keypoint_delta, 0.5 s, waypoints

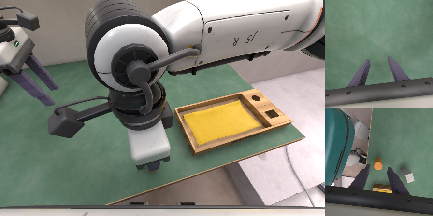R -29 315 113, 1 100 0, -29 0 96, 57. L -346 291 288, 1 100 1, 29 1 -96, 59. Base. Head 0 52. Camera 440, 0 78 62, 100 0 0

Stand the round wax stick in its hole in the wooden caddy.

R498502498498500500498500500 L496499500498501501498501501 B500500500
